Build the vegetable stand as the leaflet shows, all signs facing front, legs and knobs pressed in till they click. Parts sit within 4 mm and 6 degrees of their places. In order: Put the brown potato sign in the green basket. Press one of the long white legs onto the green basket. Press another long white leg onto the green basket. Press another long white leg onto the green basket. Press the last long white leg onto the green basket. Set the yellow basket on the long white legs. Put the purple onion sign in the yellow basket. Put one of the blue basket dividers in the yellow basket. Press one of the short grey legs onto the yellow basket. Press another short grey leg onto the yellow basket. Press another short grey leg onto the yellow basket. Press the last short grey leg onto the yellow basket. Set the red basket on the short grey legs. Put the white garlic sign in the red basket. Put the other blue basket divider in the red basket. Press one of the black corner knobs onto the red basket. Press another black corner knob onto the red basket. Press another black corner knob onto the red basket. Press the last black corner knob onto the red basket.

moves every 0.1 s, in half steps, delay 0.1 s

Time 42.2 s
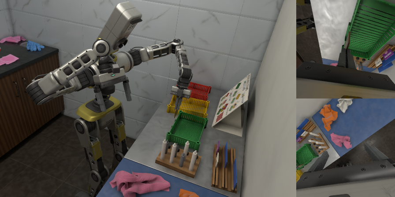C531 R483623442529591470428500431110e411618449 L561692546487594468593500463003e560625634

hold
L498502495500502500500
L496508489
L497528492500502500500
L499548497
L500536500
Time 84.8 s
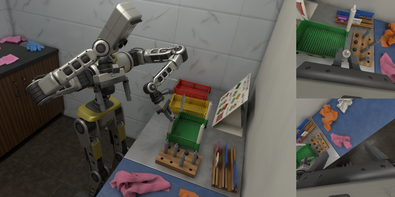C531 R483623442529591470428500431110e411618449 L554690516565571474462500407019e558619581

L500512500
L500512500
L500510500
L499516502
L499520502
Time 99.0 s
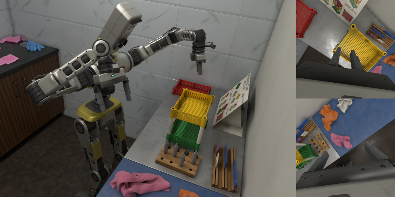C531 R483623442529591470428500431110e411618449 L587637565525597499497500400030e554606632

L484468530500532487500
L485468528498532486500
L485466528497532488500
L485466528497532488500
L485466528495532487500
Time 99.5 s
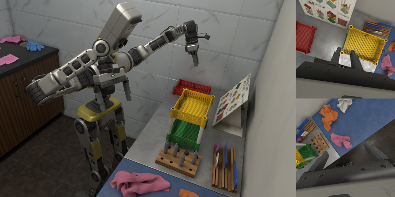C531 R483623442529591470428500431110e411618449 L583627574536593487466500406030e550609643

L490472522496524489500
L496488509497512497500
hold
L501502498
L500500500
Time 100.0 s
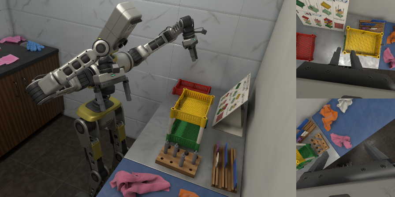C531 R483623442529591470428500431110e411618449 L581624576538591481455499410030e548612647

B500500502
B500500508
B500500516
B500500524
R502500501 L501500503 B500500532
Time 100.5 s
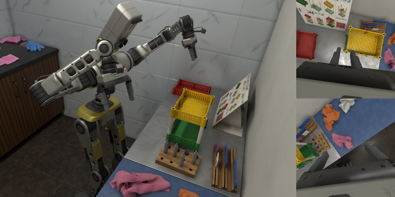C531 R489623444531591471431500428110e417618447 L581624582538591483460500408030e545612652

B500500541
R502500501 B500500548
L499500502 B500500554
B500500560
B500500565
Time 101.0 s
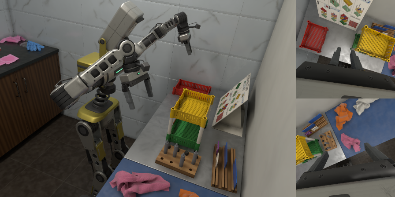C531 R513624454536591477446500416110e441618443 L576624608541591490478499402030e527612669

B500500570
R502500501 B500500574
L499500502 B500500577
B500500579
B500500580
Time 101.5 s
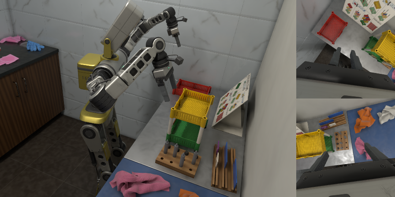C531 R544624477540591488472500404110e478618446 L560624642542591502507499400030e496612687

B500500581
L500500500502498501500 B500500580
B500500579
L500500500500500500500 B500500576
B500500573
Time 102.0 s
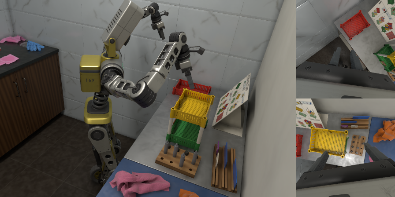C531 R567624510542591501503500400110e514618461 L533624673539591516537500407030e458612696

B500500569
L501500498 B500500565
B500500559
R498500499 B500500553
B500500546
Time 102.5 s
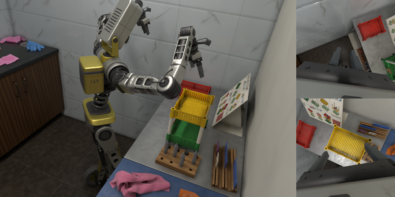C531 R578624540540591511527500404110e538618480 L506624690534591524558500419030e428612694

B500500539
R501500498 L503500499 B500500531
B500500523
R501500498 B500500515
R499500497 B500500507
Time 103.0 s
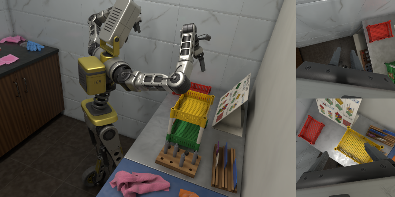C531 R581624554539591516537500407110e547618489 L493624695532591528567500425030e416612691

hold
hold
hold
hold
R506526492498494504460
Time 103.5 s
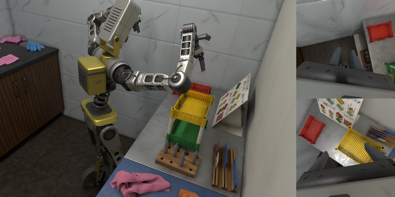C531 R581624554539591516537500407110e548618490 L492624695531591528567500426030e415612691

R515554481496486509460
R529566461494478513460
R541564444491476514470
R546562433491476516500
R548558430491474516500
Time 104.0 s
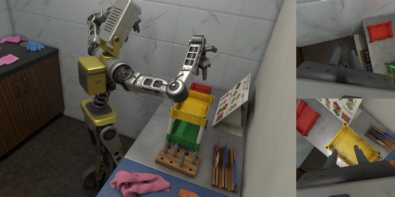C531 R589640543525596516554500416050e545627482 L492624695531591528567500426030e415612691

R549556428490474513500
R551556427490474513500
R551560429488474512500
R547564431486474511500
R544568434486474511500
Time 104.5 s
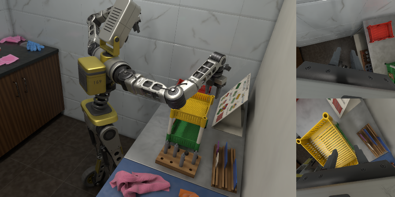C531 R602655525510599511572500430050e544632480 L492624695531591528567500426030e415612691

R542572438487474509500
R541578444485474509500e508506510
R537584449485474509500e511504514
R532590455485472509500
R527594460483474508500
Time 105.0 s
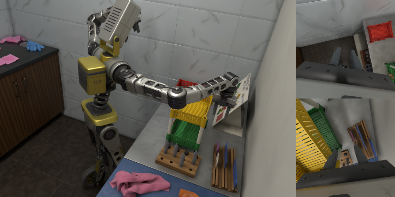C531 R613677509499600499587500450050e547634483 L492624695531591528567500426030e415612691

R526594463484474506500
R524594467485474504500
R515586478488480503500
R508570488492488503500
R503540495496494500500
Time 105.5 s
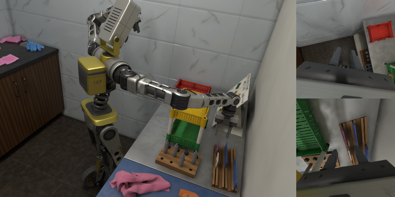C531 R619703500495599484596500471050e552641490 L492624695531591528567500426030e415612691

hold
R500500500500500500500
hold
hold
R499522502500500500474
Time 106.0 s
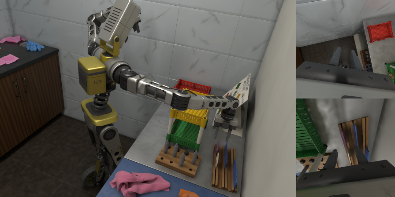C531 R619705500495598483596500472050e553641490 L492624695531591528567500426030e415612691

R499546502
R500552500
R500546500501498498500
R499534502
R499524502
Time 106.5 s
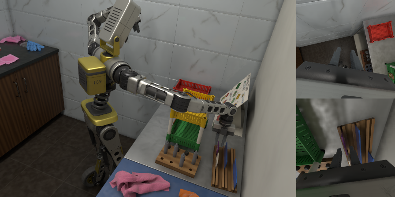C531 R618717500496599483596500473024e553645492 L492624695531591528567500426030e415612691

R500512500
R500504500
hold
R500500500500500500476
hold
hold
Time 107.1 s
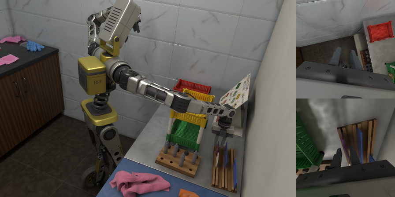C531 R619719500496599484596500473003e553646492 L492624695531591528567500426030e415612691

hold
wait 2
R500470500
R502440501
R504418506501500503500
R508406512
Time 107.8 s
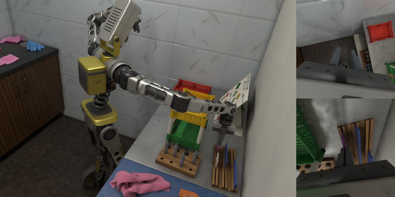C531 R619710501496599484596500473003e553642491 L492624695531591528567500426030e415612691

R512400517
R516400518e511464523
R515400520498502499500e512460527
R513400524498504499500e513460534
R505402533500506500500e512462536
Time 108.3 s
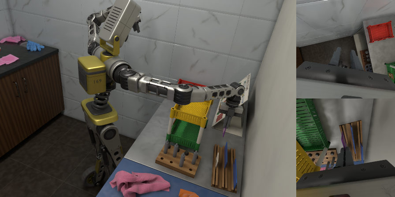C531 R622682505495599484596500472003e556632497 L492624695531591528567500426030e414612691

R495406544500506500500
R481420555500506500500
R467434566500506500500
R454452576500506500500
R445466581500506500500e494478495
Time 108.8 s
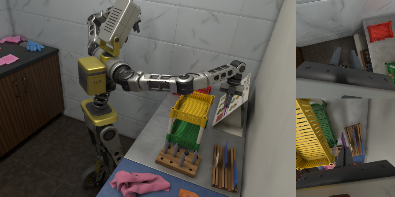C531 R617660520495599484594500467003e556625501 L492624695531591528567500426030e415612691

R438480582499506502500e491468496
R435488580e489464499
R429492577501504503500e486464498
R425492571e486464498
R417490561e486474491
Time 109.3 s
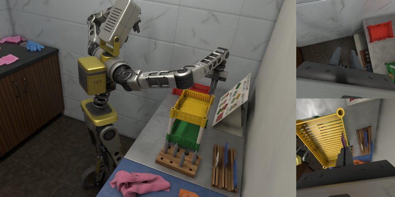C531 R601655540494598483593499463003e554617501 L492624695531591528567500426030e415612691

R408490546e487486485
R402488521
R399488500
R398490482
R407498473
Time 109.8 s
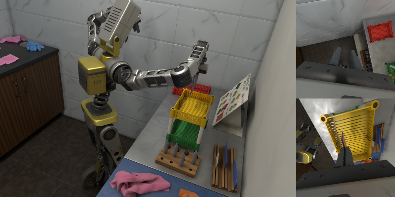C531 R576651549494598484593499462003e549614495 L492624695531591528567500426030e415612691

R435524479
R467544489
R488536497
hold
hold
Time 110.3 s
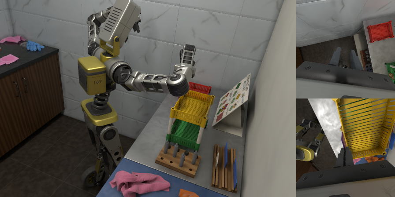C531 R561657545493598484593500462003e546619486 L493624695531591528567500426030e415612691

R500500500
hold
R498504499501500498500
R497508501
R497510501
